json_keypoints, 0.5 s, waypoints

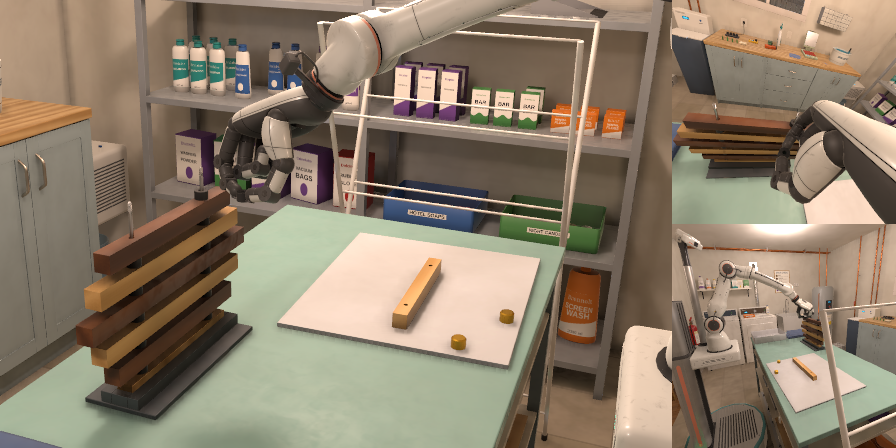R 746 2 270, 13 31 -94, 92 -40 0, 6, tips 25 47 154, 25 84 156, 9 64 89, -14 61 80, -31 59 73. Base. Camera 221 1047 664, 32 -88 -34, -94 -35 2
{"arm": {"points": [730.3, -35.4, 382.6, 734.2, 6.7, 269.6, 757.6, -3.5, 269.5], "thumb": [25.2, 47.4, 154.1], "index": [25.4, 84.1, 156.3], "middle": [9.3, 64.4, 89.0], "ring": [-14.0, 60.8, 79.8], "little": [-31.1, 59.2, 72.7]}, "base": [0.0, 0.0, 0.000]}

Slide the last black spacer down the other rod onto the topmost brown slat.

{"arm": {"points": [819.5, 53.9, 416.2, 814.9, 96.4, 303.6, 834.8, 94.2, 303.7], "thumb": [25.7, 53.4, 151.8], "index": [26.6, 77.9, 153.5], "middle": [9.4, 64.4, 88.9], "ring": [-14.1, 60.9, 79.4], "little": [-30.5, 58.8, 73.2]}, "base": [0.0, 0.1, 0.000]}
